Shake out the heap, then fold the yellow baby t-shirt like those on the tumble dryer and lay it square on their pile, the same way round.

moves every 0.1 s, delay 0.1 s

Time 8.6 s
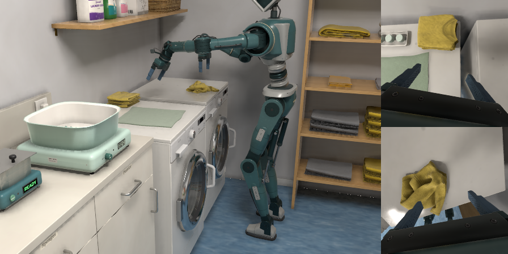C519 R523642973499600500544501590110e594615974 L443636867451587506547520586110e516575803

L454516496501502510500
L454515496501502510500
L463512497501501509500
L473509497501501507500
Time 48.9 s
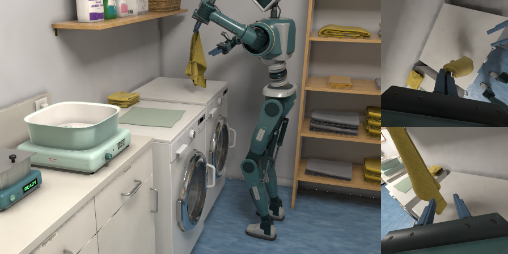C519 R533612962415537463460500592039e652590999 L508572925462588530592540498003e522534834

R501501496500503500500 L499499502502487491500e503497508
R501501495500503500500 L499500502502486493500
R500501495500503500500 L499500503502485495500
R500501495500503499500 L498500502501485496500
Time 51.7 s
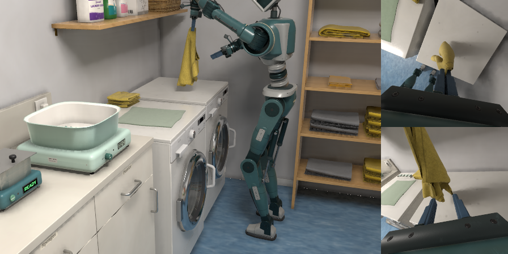C519 R533615946409540490489500599039e642612996 L504571932488599505507496600003e529534858

L500500501501495499500
R500500499500501500500
hold
L500499500
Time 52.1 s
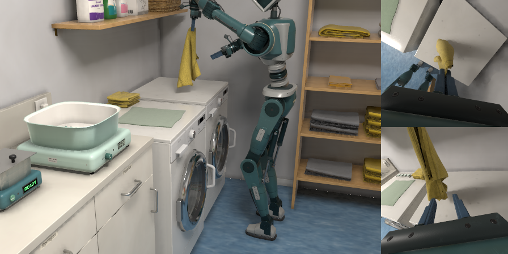C519 R533615945409540491490500600039e640613996 L504571933490599505497495600003e529535859

hold
hold
hold
hold
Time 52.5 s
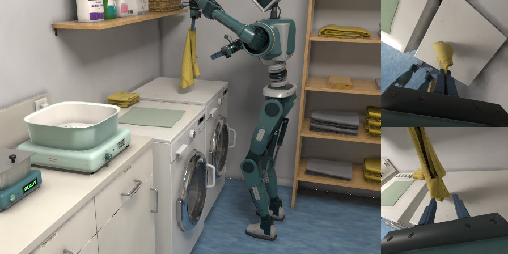C519 R533615945409540491491500600039e640614995 L504571933490599505498495600003e529534859

hold
hold
hold
hold
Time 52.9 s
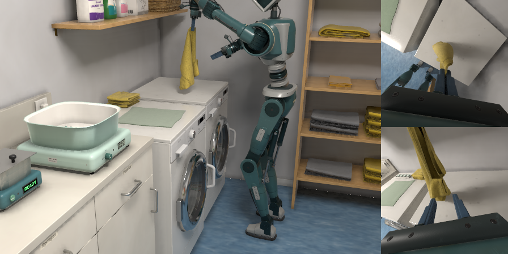C519 R533615945409540491491500600039e640614995 L504571933490599505498495600003e529534859

hold
hold
hold
hold
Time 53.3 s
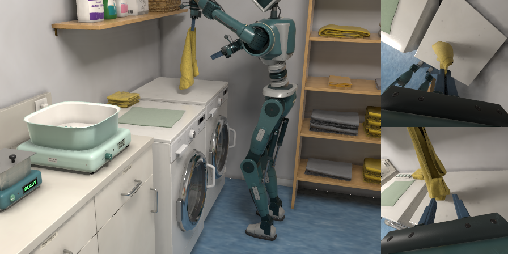C519 R533615945409540491491500600039e640614995 L504571933490599505498495600003e529534859

hold
hold
hold
hold
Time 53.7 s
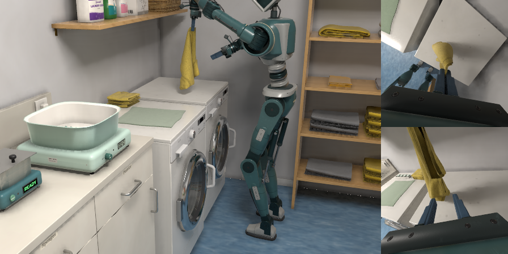C519 R533615945409540491491500600039e640614995 L504571933490599505498495600003e529534859

hold
hold
hold
hold
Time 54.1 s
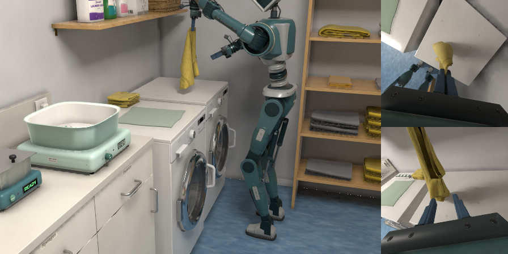C519 R533615945409540491491500600039e640614995 L504571933490599505498495600003e529534859

hold
hold
hold
hold
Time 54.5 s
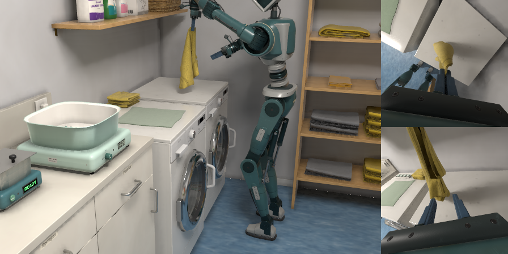C519 R533615945409540491491500600039e640614995 L504571933490599505498495600003e529534859

hold
hold
hold
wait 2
R495498498502501500500
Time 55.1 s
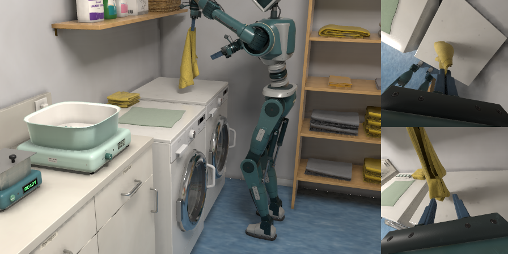C519 R533615945409540491491500600039e640614995 L504571933490599505498495600003e529534859

R490497496503503499497
R483495494505506499500
R479494494507508498500
R478493493507509498500
